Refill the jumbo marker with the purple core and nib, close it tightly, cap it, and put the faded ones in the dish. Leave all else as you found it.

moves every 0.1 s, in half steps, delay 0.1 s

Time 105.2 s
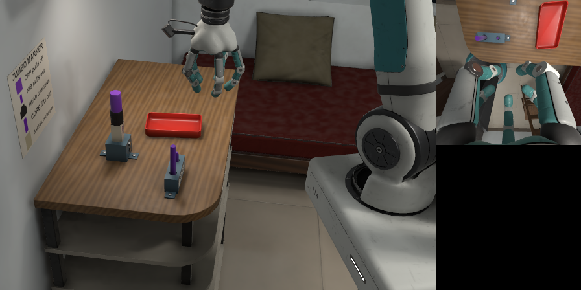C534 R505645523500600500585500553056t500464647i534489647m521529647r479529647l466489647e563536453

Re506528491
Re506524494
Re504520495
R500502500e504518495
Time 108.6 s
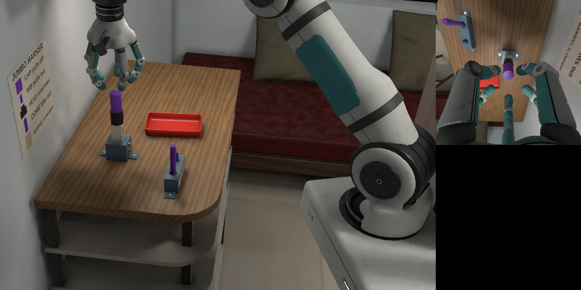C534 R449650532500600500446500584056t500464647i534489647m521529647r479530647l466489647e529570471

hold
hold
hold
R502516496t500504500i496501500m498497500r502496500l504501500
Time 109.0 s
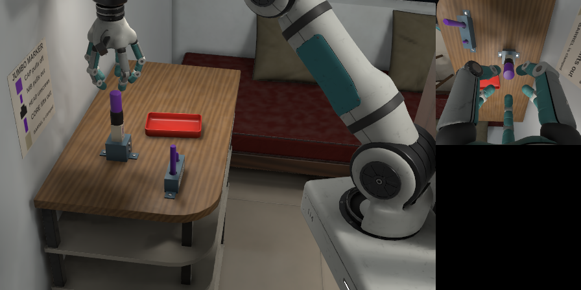C534 R449649531500600500446500584056t500464647i534489647m521529647r479530647l466489647e529570471

R501536494t500506500i495501500m497496500r503495500l506502500
R502548496498500501500i495501500m497496500r503495500
R502550499t500504500i495502500m497496500r503496500l505501500
R503542498t500503499i496501499m498497499r503496498l504501498
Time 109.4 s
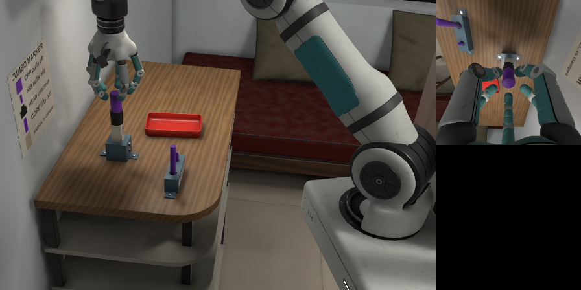C534 R449659531500600499446501584044t500470647i529490647m518525647r482524647l472491647e528572472

R503530498t500507497i491503496m494492496r506491496l510503496
R503514498t500501500i499500500m499500500r500499500l501500500
Ri501500501m500501501l498500501
Rl496499502
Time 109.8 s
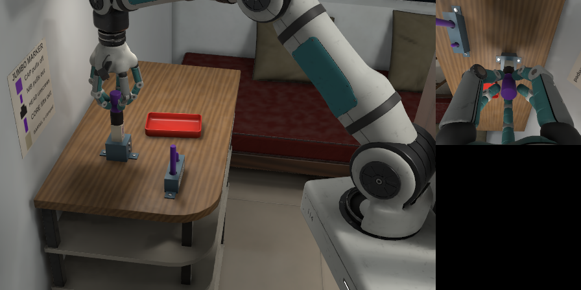C534 R449664531500600500446500584037t500473646i525492646m516522646r485521646l476492646e527572472

Rt500500501i500500501m500500501r500500501l500500501
Rt500504500i496501500m498497500r503497500l504501500
Rt500505500m498496500r503496500
Rt500506500i495502500m497496500r503496500l505502500
Rt500505500i496502500m497496500r503496500l504502500
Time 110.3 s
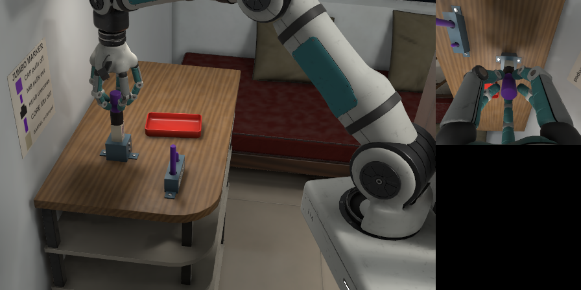C534 R449664531500600500446500584032t500477647i523492646m515520646r486519647l478493646e528572472

Rt500505500i496502500m497496500r503496500l504502500
Rt500505500i495502500m497496500r503496500l505501500
Rt500501500i499500500m500499500r500499500l505501500
R502498499t500502499i498501499m499498499r502497498l502500499
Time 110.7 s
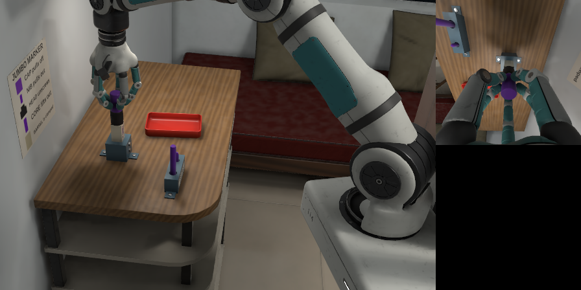C534 R449664531500600500446500584024t500481648i520494647m512517647r488516648l482494647e528572472

Rt500507496i491503495m494492495r507491494l508503495
Rt500512494i484505491m490487491r511486491l514505491
Rt500514492i481506489m488484489r512484489l517506489
Rm489485490
Rl516506490
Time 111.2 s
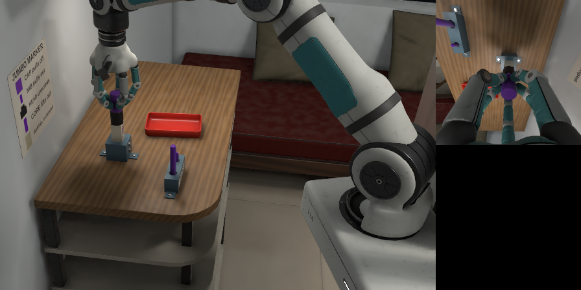C534 R449664531500600500446500584021t500482646i519494646m511516646r489515647l483495646e527573472

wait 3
R502482499
R502468499
R503462498
R503464498
R502464499
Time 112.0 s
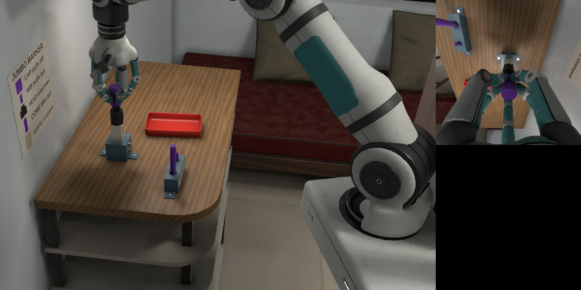C534 R449658531500600500446500584021t500482646i519494646m512516646r489515647l483495646e529571471

R501464497
R503466493
R504472488500504500500
R509484473500510500500
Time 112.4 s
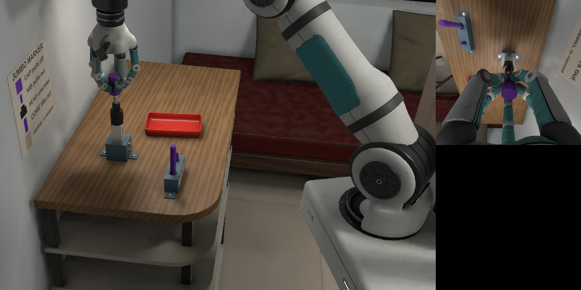C534 R449651530500600500446500584021t500482646i519494646m512516646r489515647l483495646e530569470

R512496459500516500500
R513518449500522500500
R513542445500530500500
R513564442500536500500
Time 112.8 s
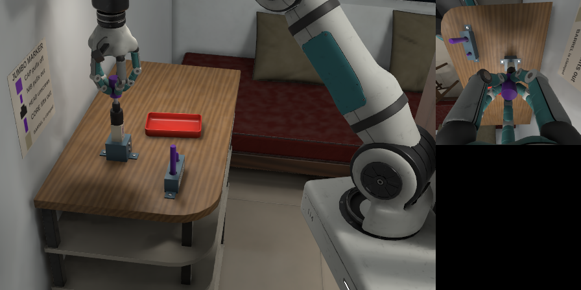C534 R451653521500600500458500591021t500482646i519494646m512516646r489515647l483495646e533564465

R515576441500540500500
R514584444500542500500
R514584447500540500500r513485489l515505491
R515586448500540500500
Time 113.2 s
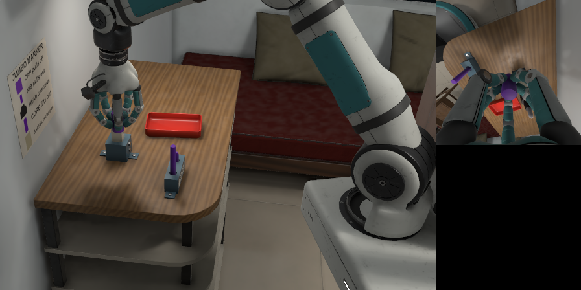C534 R454671509500600500488500599021t500482646i519494646m512516646r489515647l483495646e531563461

R514582451500538500500
R510570463500528500500
R507558477500518500500
R504552488
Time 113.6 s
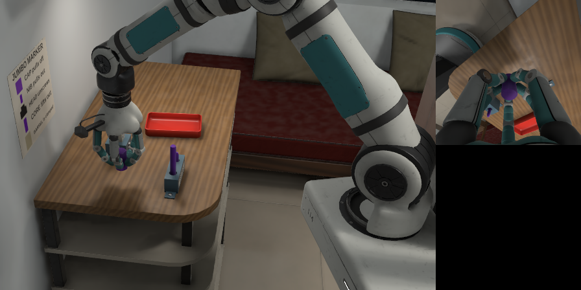C534 R456688500501600500512500599021t500482646i519494646m512516646r489515647l483495646e528566461

R502546496
R502532499
R503518501t500510495i486505492m492488492r509488492l512504493
R502506499t500503499i495502498m497496498r503496498l504501498
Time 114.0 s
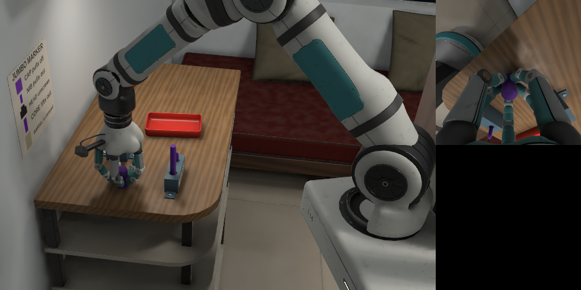C534 R456697499501600500514500599021t500482646i519494646m512516646r489515647l483495646e525569462

Rt500499500i501500500m500501500r500501500l499500500
hold
Rm501500500r500500499
Rt500499500i501500500m501500500r500500499l500500499
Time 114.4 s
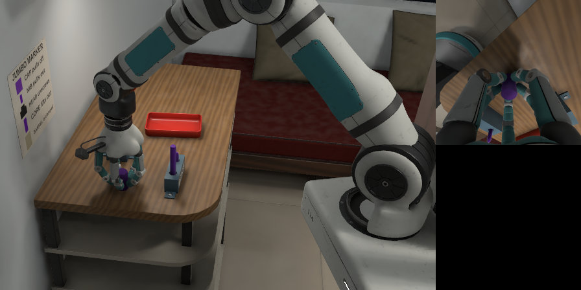C534 R456697499501600500514500599025t500481647i520494647m513518647r488517647l482494646e524569462

Rt500497500i503499500m502502500r499502500l497499500
Rt500492500i507497500m504506500r496506500l493497500
Rt500492500r496506500l492497501
Rt500495500i504498500m502503500r497504500
